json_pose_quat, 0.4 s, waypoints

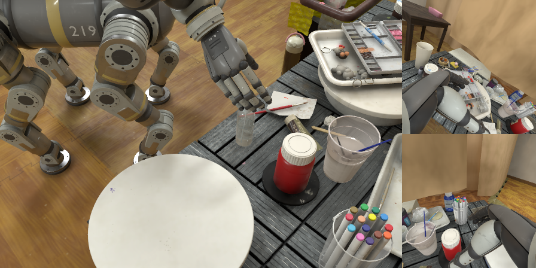R 434 -398 240, 62 6 -78, 10 -100 0, 80, tips 13 -7 104, 18 85 106, 3 86 106, -10 86 102, -23 85 88. L 614 71 306, -19 -90 -38, -98 13 18, 81, tips 13 10 103, 18 -89 104, 3 -89 105, -11 -90 102, -24 -88 86. Camera 353 -876 643, -3 67 -75, 100 1 -2
{"right": {"position": [0.434, -0.398, 0.240], "rotation": [0.015, -0.943, -0.047, -0.330], "gripper": 0.080, "thumb": [0.013, -0.007, 0.104], "index": [0.018, 0.085, 0.106], "middle": [0.003, 0.086, 0.106], "ring": [-0.010, 0.086, 0.102], "little": [-0.023, 0.085, 0.088]}, "left": {"position": [0.614, 0.071, 0.306], "rotation": [0.463, 0.586, -0.590, 0.306], "gripper": 0.081, "thumb": [0.013, 0.010, 0.103], "index": [0.018, -0.089, 0.104], "middle": [0.003, -0.089, 0.105], "ring": [-0.011, -0.090, 0.102], "little": [-0.024, -0.088, 0.086]}}

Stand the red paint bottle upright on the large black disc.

{"done": true}
